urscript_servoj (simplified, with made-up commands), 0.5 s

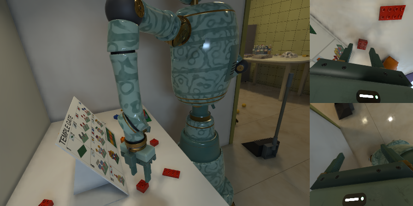R joints -44 9 0 117 134 111 113, 26 -335 732, -34 -30 -89, -62 78 -3, 110. L joints 32 104 -119 102 38 1 -45, 6 582 819, 0 0 -100, -100 0 0, 50. Torso joints 396. Base. Camera -290 874 1240, 55 -75 -37, -83 -56 -8
right: servoj([-0.7605, 0.1514, -0.0040, 2.0461, 2.3413, 1.9302, 1.9783])
right: rq_move(0)
left: servoj([0.5632, 1.8174, -2.0770, 1.7781, 0.6635, 0.0194, -0.7914])
left: rq_move(138)
set_torso([0.396])
set_base([0.000, 0.000, 0.0000])

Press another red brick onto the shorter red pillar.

right: servoj([-0.7605, 0.1512, -0.0047, 2.0461, 2.3401, 1.9305, 1.9787])
left: servoj([0.6679, 1.7924, -2.1817, 1.7372, 0.6651, 0.0201, -0.7932])
set_base([0.000, 0.000, -0.0003])
